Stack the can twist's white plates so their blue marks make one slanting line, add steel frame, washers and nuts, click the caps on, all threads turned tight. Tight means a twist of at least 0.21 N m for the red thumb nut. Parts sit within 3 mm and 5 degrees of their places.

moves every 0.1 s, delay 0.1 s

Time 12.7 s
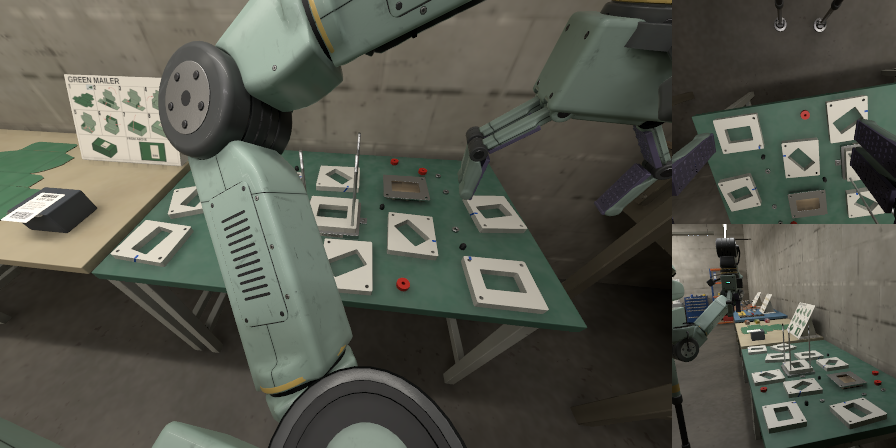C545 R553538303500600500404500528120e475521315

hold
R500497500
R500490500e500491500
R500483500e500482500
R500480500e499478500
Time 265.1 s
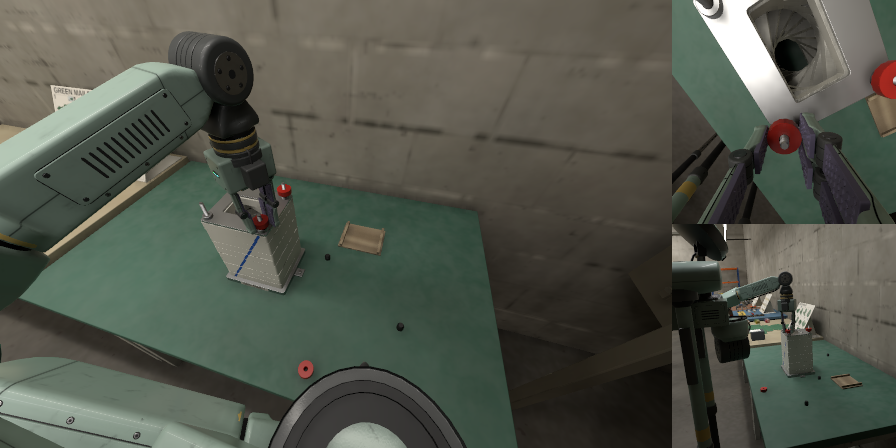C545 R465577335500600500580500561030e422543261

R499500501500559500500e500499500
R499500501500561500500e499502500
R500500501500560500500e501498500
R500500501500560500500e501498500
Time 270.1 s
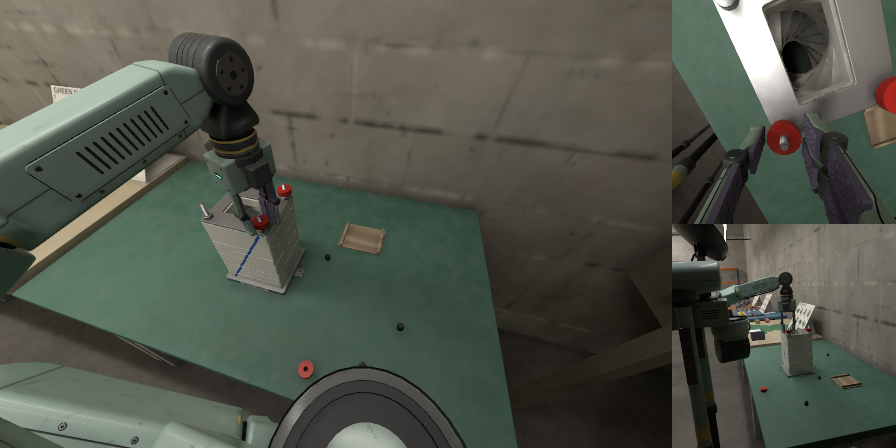C545 R466578336500600500554500584037e424539259

R500500500500439500500e499501499
R500500501500441500500e500499500
R500500501500444500463e500499499
R500500501500463500500
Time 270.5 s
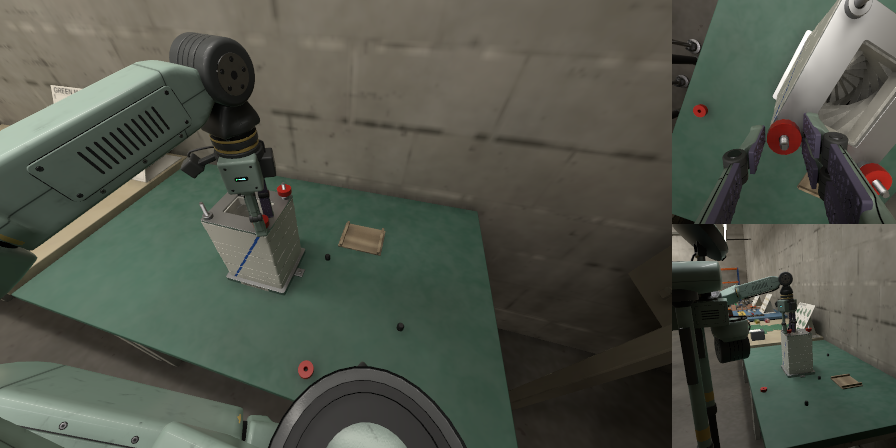C545 R466578336500600500469500595037e424539259

R500500500500486500500
hold
hold
hold
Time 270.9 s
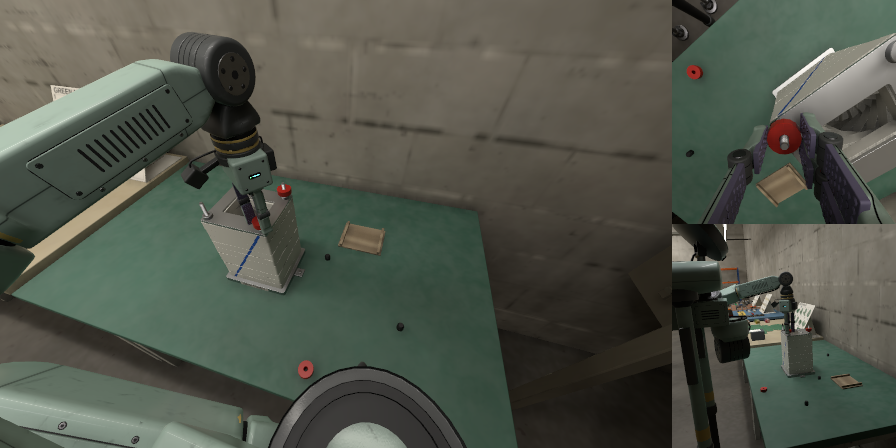C545 R466578336500600500440500580030e424538259

hold
hold
R500500500500504500500
R500500500500525500500
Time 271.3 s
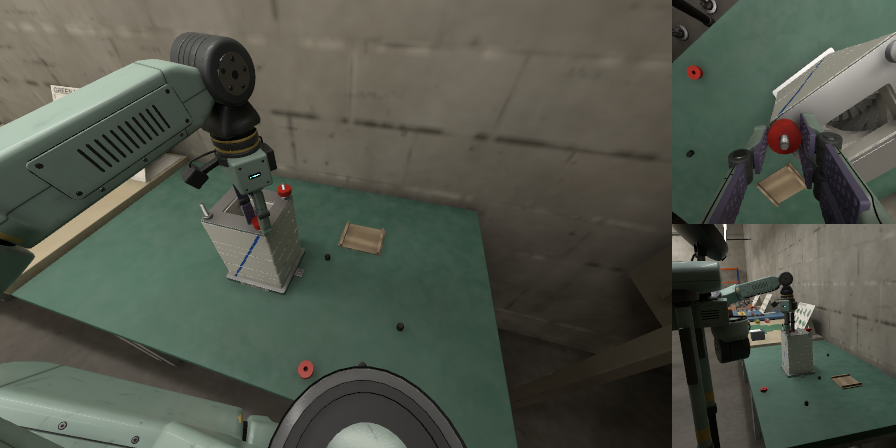C545 R466578336500600500440500580030e424538259

R500500500500547500500e495513506
R500500500500559500500e496512506
R500500500500561500500e498506502
R499500500500560500500e500500499
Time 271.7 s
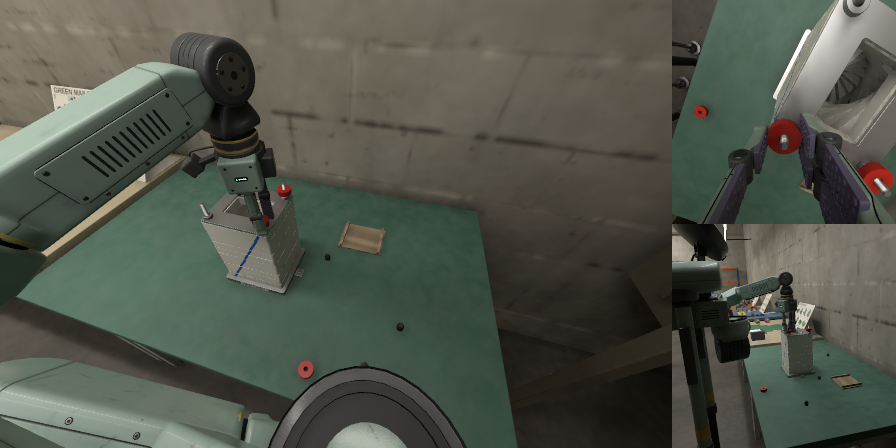C545 R466578336500600500493500600030e422543261

R499500500500560500500e500499499
R499500500500561500500e500501502
R499500500500561500500e500499499
R499500501500561500500e501498499
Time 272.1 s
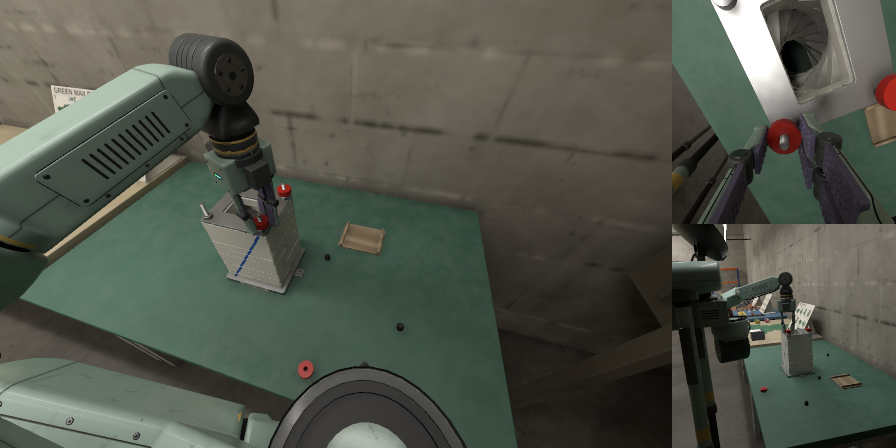C545 R465578335500600500572500570030e422544261

R499500501500560500500e500500501
R499500501500560500500e501499502
R500500501500561500500e501497500
R500500501500560500500e500500501
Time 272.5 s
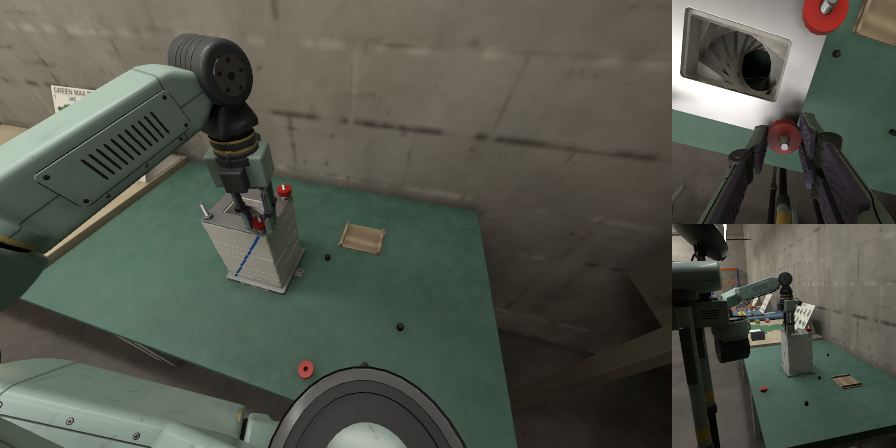C545 R465578335500600500599500488030e422543261

R500500501500561500500e500500501
R500500501500561500500e500501502
R500500502500561500500e499504503
R500500502500561500500e500500501
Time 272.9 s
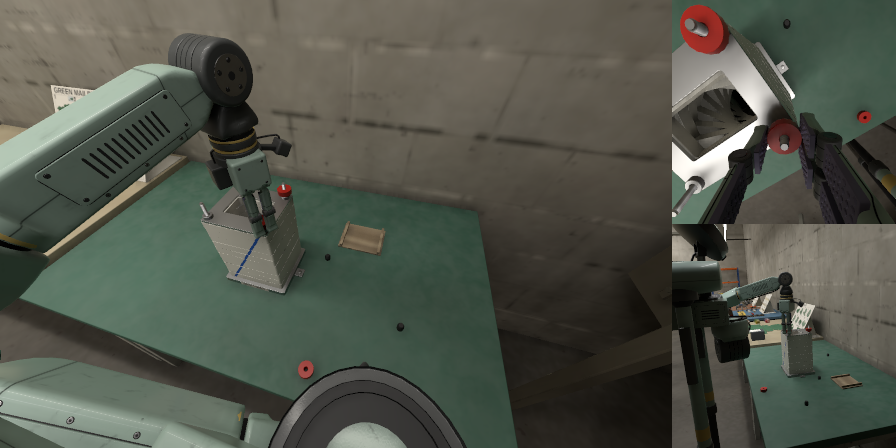C545 R465578336500600499554499416030e422543261

R501500501500560500500e501497499
R501500501500561500500e500499500
R501500501500561500500e500500500
R501500501500560500500e501497499
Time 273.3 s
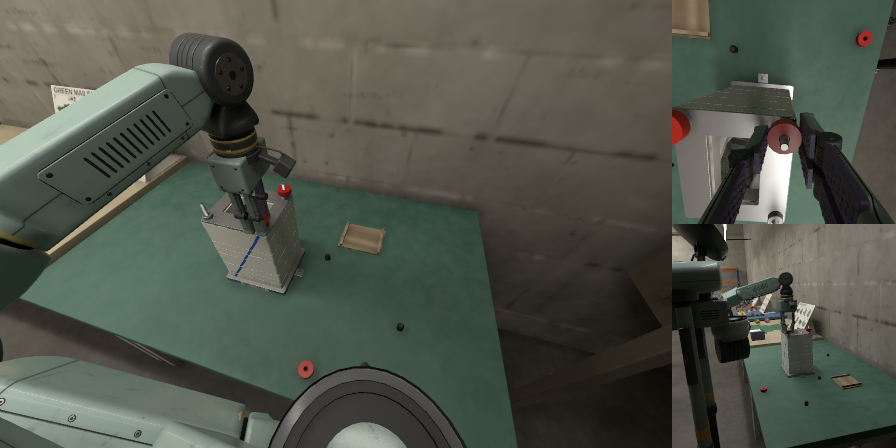C545 R465578336500600500469500405030e422544261

R501500501500560500500e500500500
R501500500500561500500e500501501
R501500500500560500500e498506503
R501500500500560500500e498506503
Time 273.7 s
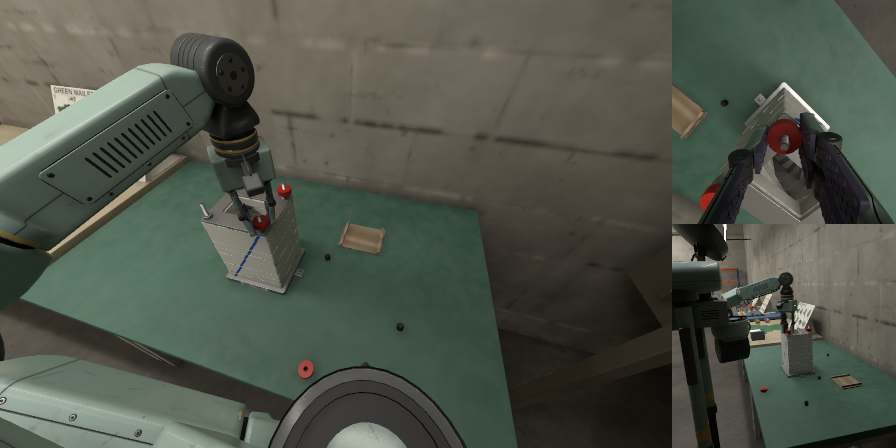C545 R465578336500600500407500464030e422544261

R501500500500556500500
R501500500500536500500e498510507
hold
R500500500500502500500
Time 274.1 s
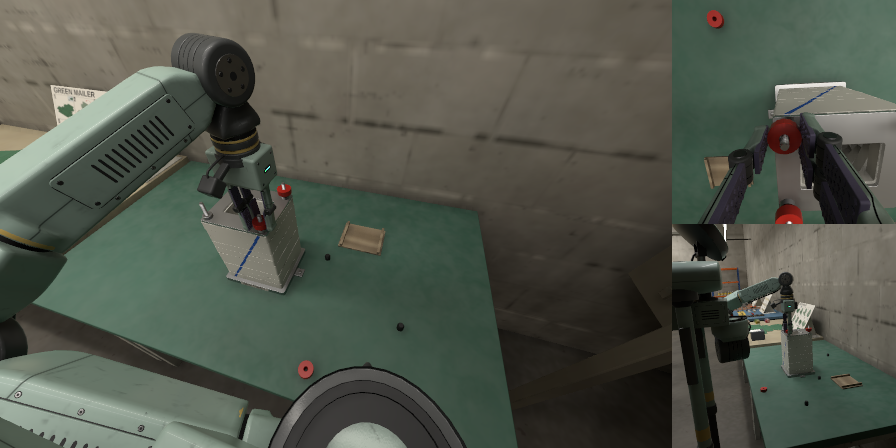C545 R466578336500600500407500536030e421548264

hold
hold
R500500500500500500510
R500500500500500500507
hold
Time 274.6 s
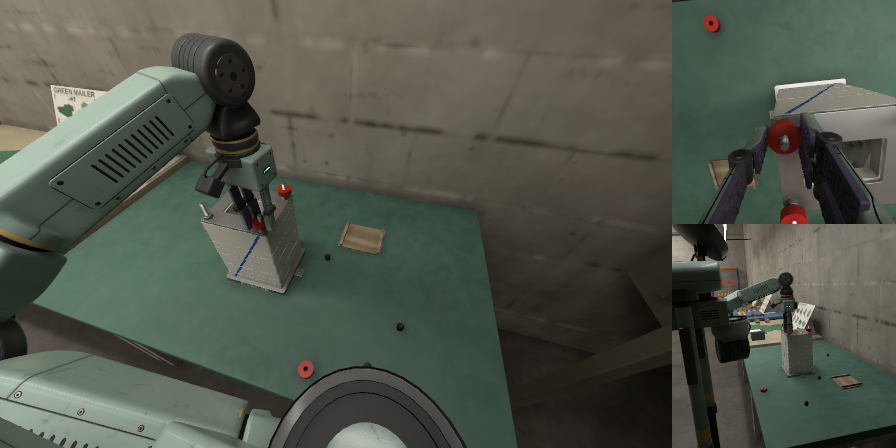C545 R466578336500600500408500538030e421548264

hold
R500500500500496500500
R500500500500476500500
R500500500500455500500e506478488
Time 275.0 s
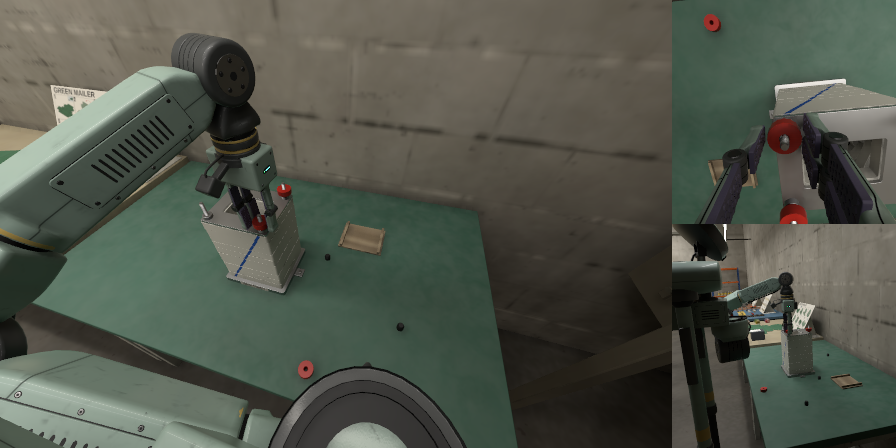C545 R466578336500600500407500536037e421548264

R499499500500444500500
R499499500500443500500e505485492
R499500501501442500500e501498498
R500500500501441500500e499502500
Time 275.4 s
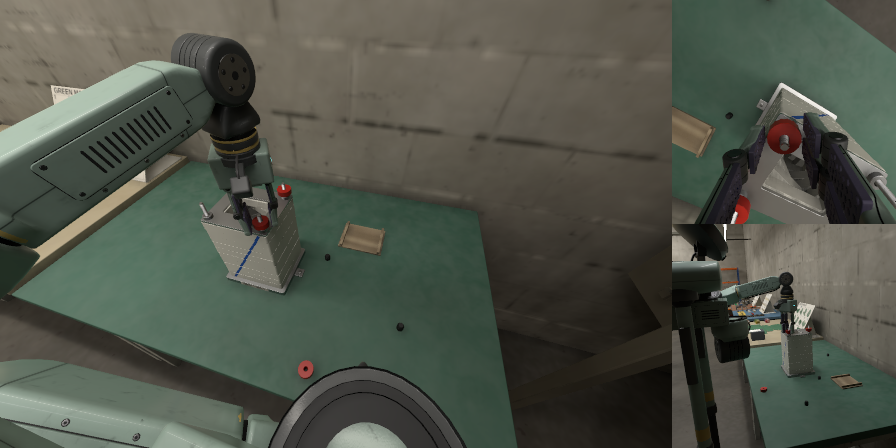C545 R465578336499600500406499465037e424539260

R500500499500442499500e500500499
R500500499500442499500e500499499
R499500500500441500500e500499499
R499500500500442500500e500501500
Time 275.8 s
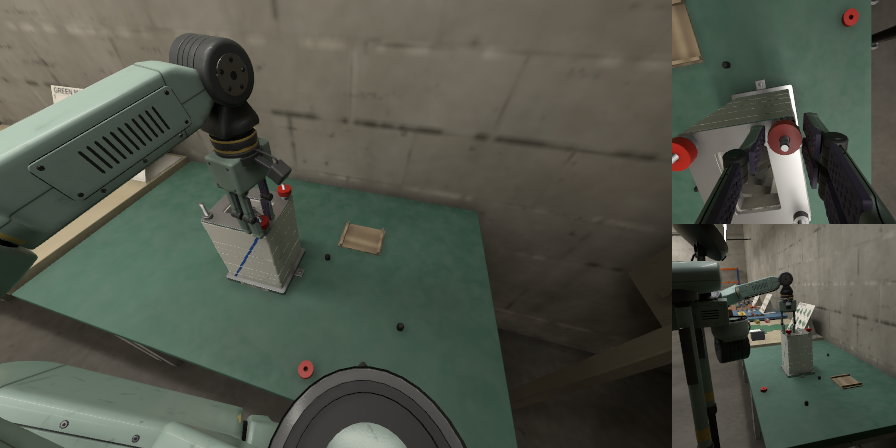C545 R465578336500600500465500406037e424539259

R500500499500442500500e500502500
R500500499500442500500e500501501
R500500500500441500500e500499499
R500500500500441500500e500499499
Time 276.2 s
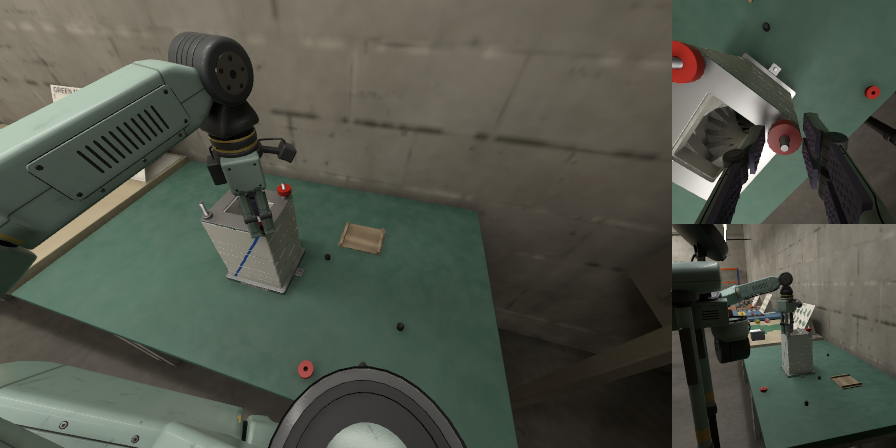C545 R465578336500600500547500412037e424539259

R500500499500442500500e499502500
R501500499500443500500e499501499
R501500500500442500500e500500499
R500500500500442500500e500499499
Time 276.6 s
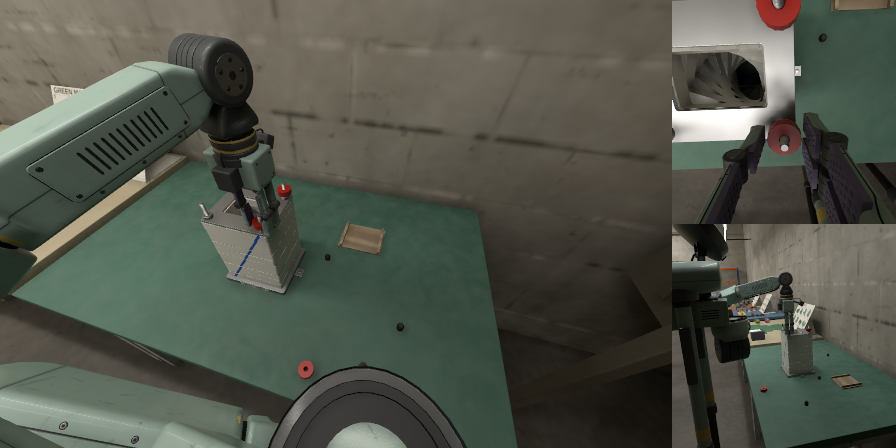C545 R465578336500600500597500478037e424540259

R500500500500443500500e500500500
R501500500500442500500e499502501
R501500500500442500500e500501501
R501500500500442500500e500500500
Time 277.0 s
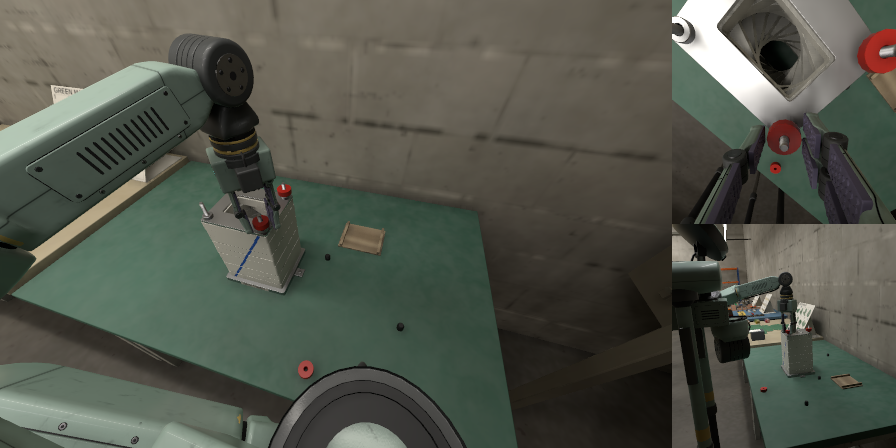C545 R465578336500600500581500558037e424540259

R500500500500441500500e501499500
R500500501500441500500e500500501
R500500501500442500500e500500501
R500500501500447500463e500499500
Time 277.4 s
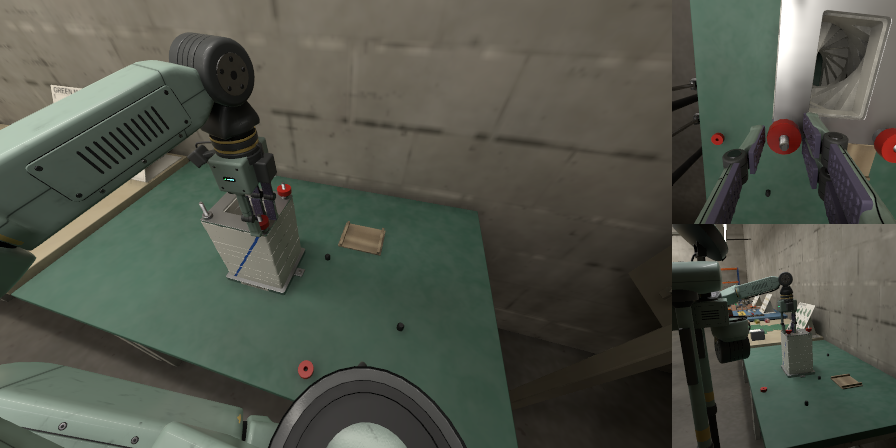C545 R466578336500600500509500600037e424539259

R500500500500466500500
hold
hold
hold
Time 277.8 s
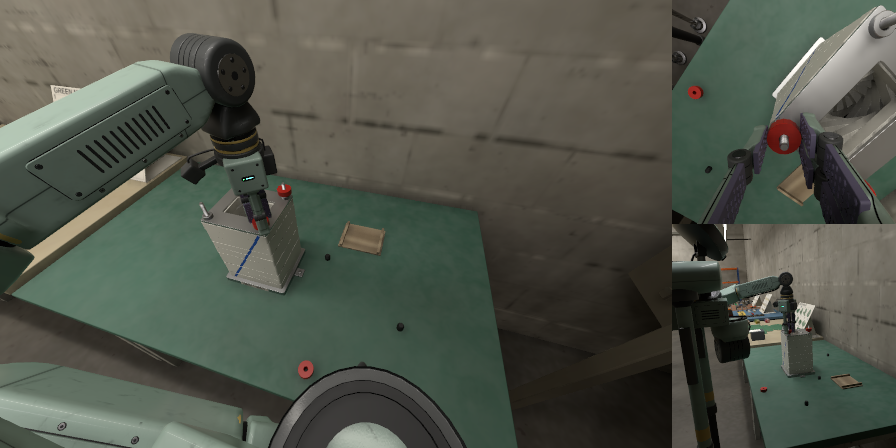C545 R466578336500600500459500591030e424538259

hold
R500500500500504500500
R500500500500524500500
R500500500500547500500
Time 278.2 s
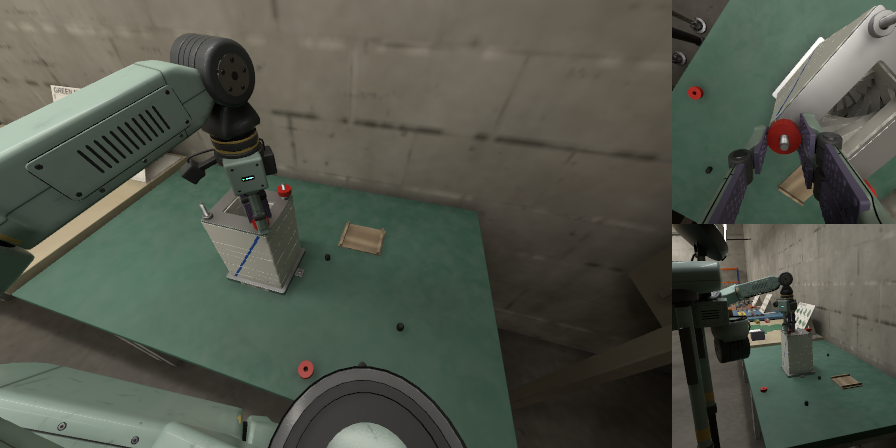C545 R466578336500600500461500592030e424539259

R500500500500558500500e495515507
R500500500500559500500e500501500
R500500500500559500500e500498497
R499500500500560500500e499501500
